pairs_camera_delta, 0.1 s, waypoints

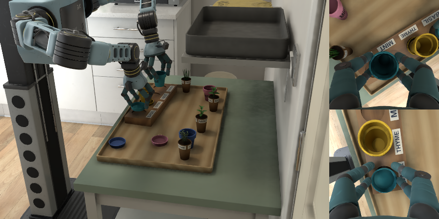R -91 -32 1495, 16 74 66, 89 18 -42, 30, tips 19 -26 130, 19 21 129, -19 34 131, -19 -34 131. L -22 -144 1620, 20 95 23, -76 30 -57, 40, tips 19 28 131, 19 -29 131, -19 -29 131, -19 29 131. Base. Camera 712, -2 -89 -45

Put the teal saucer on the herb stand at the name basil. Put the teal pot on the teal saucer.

R: position x=+0 y=+10 z=+4 grip=-1 thumb thumb_x=+0 thumb_y=+0 thumb_z=+0 index index_x=+0 index_y=+0 index_z=-1 middle middle_x=+0 middle_y=-13 middle_z=-2 ring ring_x=+0 ring_y=+13 ring_z=-2 | L: position x=+0 y=+0 z=+1 rotation rx=+0.0 ry=+0.6 rz=+0.3 grip=-14 thumb thumb_x=+0 thumb_y=-6 thumb_z=-2 index index_x=+1 index_y=+11 index_z=-2 middle middle_x=+1 middle_y=+13 middle_z=-3 ring ring_x=+1 ring_y=-14 ring_z=-4 | base forward=+0 left=+0 turn_left=+0.0
